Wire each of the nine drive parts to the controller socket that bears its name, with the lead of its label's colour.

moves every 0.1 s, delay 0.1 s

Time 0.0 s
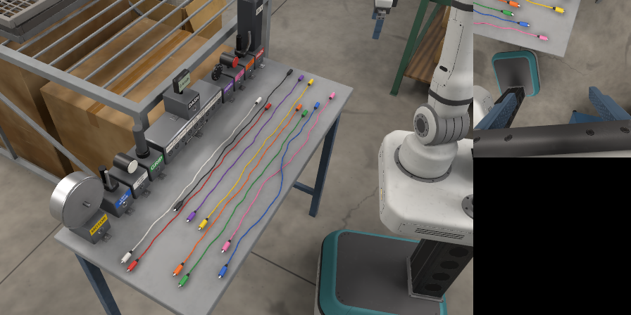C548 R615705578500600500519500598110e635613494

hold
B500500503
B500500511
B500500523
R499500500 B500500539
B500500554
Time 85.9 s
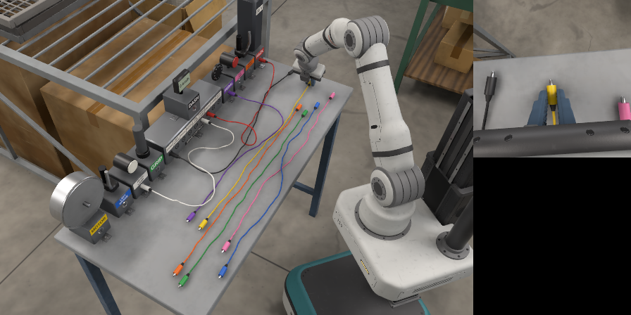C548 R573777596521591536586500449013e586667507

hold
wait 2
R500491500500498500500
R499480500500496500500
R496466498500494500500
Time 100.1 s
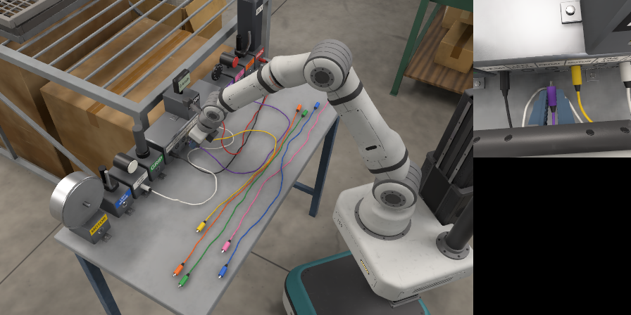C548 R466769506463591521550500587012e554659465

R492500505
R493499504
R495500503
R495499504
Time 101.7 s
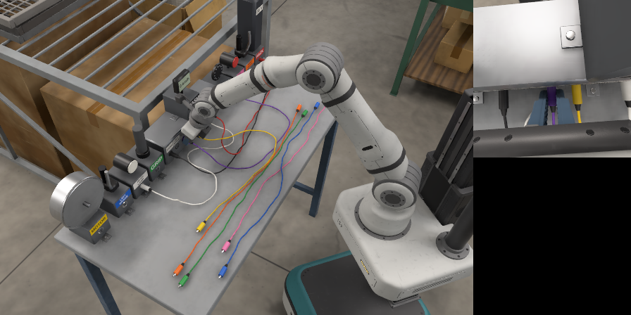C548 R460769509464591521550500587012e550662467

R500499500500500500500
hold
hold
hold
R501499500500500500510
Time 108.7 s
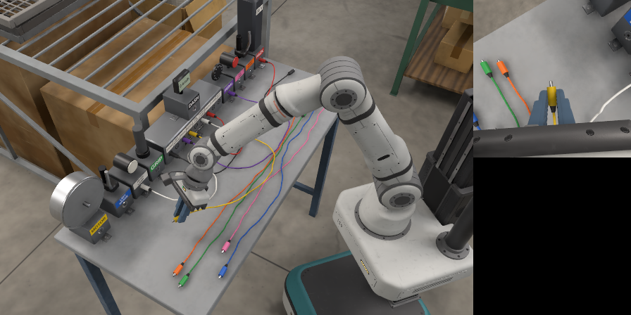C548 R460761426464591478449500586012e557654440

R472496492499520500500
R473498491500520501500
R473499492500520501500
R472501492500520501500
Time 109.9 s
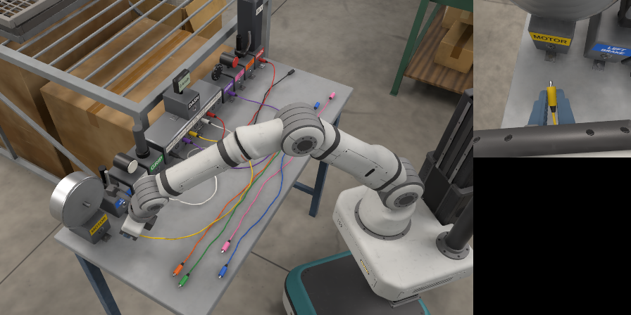C548 R426763416459591513529500596012e534675425

R477515503499513500500
R481514507500509500500
R485512507500506501500
R491507505500504501500
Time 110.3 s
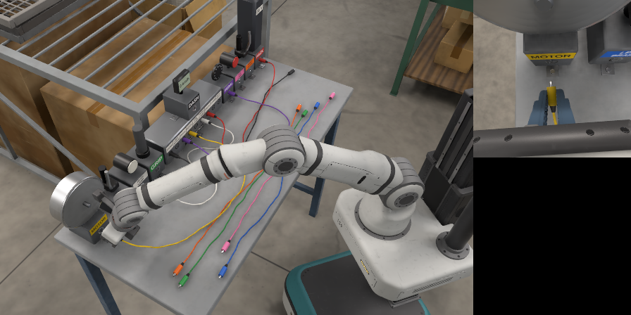C548 R417768417463591520547500588012e525689423

hold
hold
hold
R496500502500500499500
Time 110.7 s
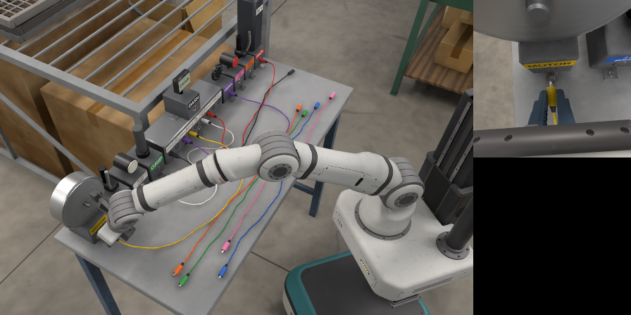C548 R414770418463590521550500586012e523692423

R492500505
R491501507500499499500
R493500506
R494499504
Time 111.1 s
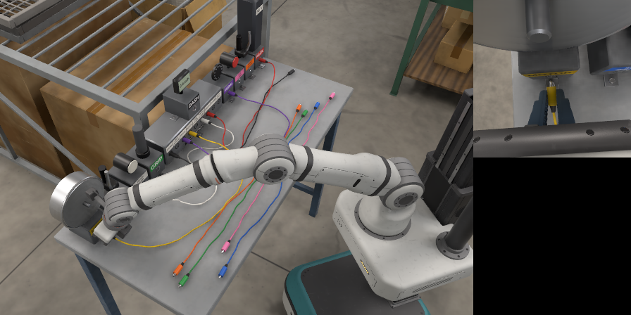C548 R412771420464591521550500587012e522695424

R494499503
R494500503
R494500504
R493500504
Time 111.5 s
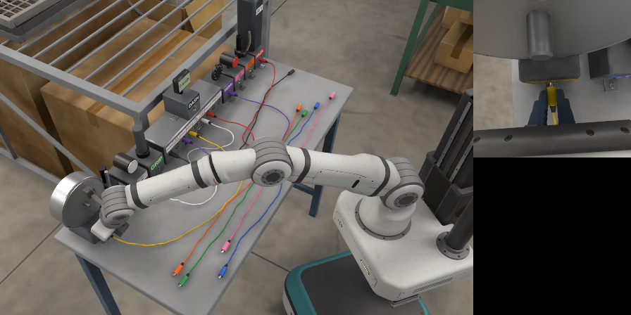C548 R410770421465591521550499587012e520698424

R492499504
R491499505500500501500
R492499505
R495500503
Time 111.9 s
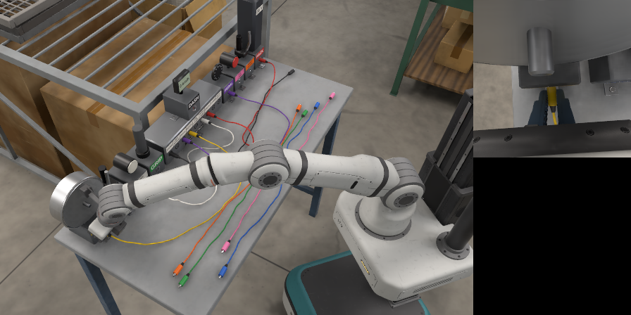C548 R408770422466592520550499587012e519702425

R497500501
R500500500
R501500499
R502500499
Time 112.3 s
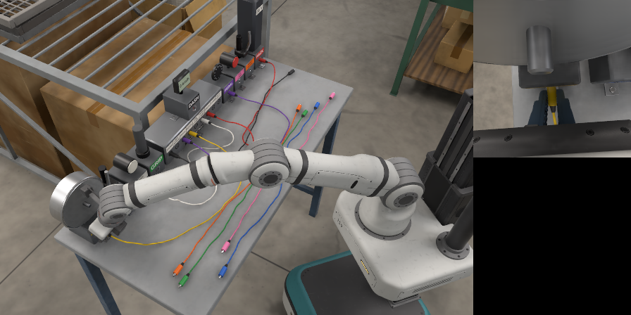C548 R408770422464591521550500587012e519701425

hold
hold
R500499500500500500500
hold
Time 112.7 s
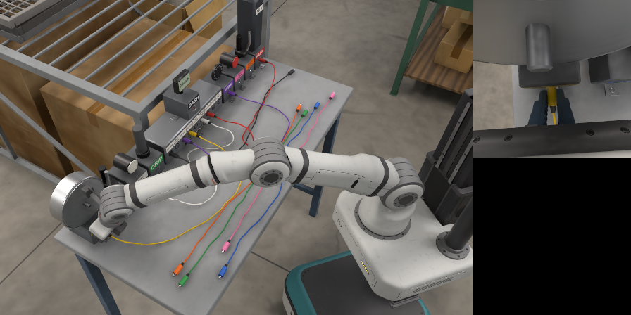C548 R408770422464591521550500587012e519699425

hold
hold
R501499500500500500510
hold
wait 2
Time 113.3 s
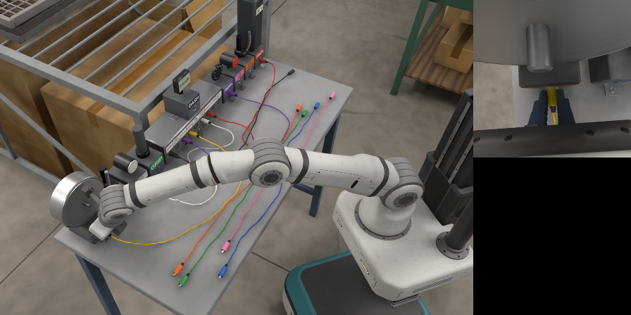C548 R409770422464591521550500587015e519700425

hold
R503494498500498500500
R508485495500496500500
R516476491499491500500
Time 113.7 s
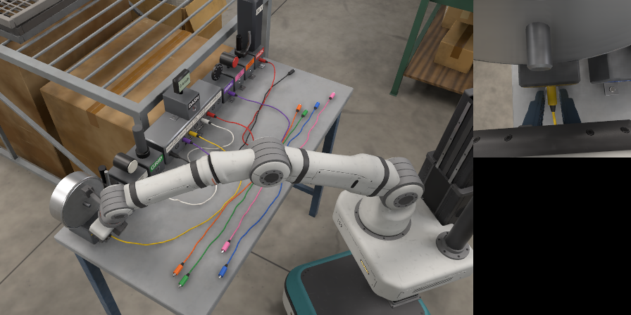C548 R409770421464591521549500587022e520699425

R523475488500486499500
R525479487500482500500
R525487487500481500500
R525493488500480500500
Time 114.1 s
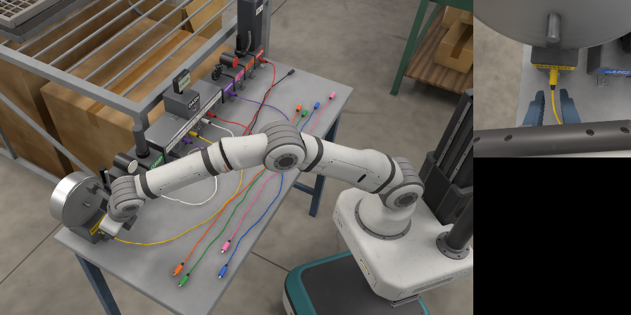C548 R417761417461591514533500594022e528684425

R525495488500480500500
R524496488500480500500
R524497489500481499500
R524498489500481499500
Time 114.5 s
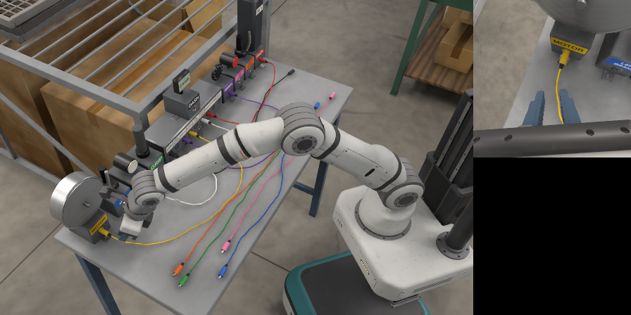C548 R427759412458591502505500600022e536672427

R525498489500480500500
R525498490500480500500
R525499491500480500500
R525501491500480499500
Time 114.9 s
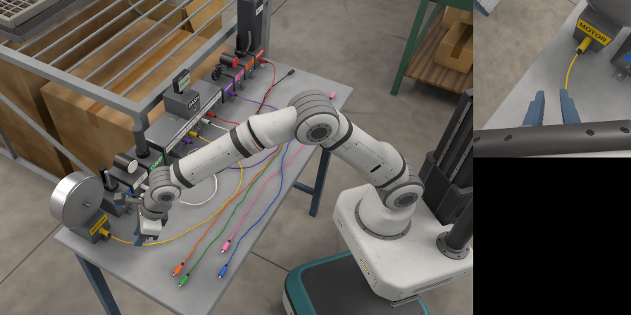C548 R437758408459591491478500597022e543665428

R525502490500480500500
R525502491500480500500
R526503491500480500500
R525504492500480499500
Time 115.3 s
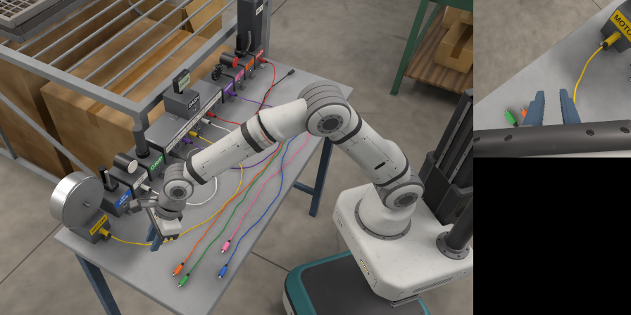C548 R447759404463591480452500588022e548661430

R525505492500480499500
R524506492500480500500
R524508492500480500500
R520511492500481500500
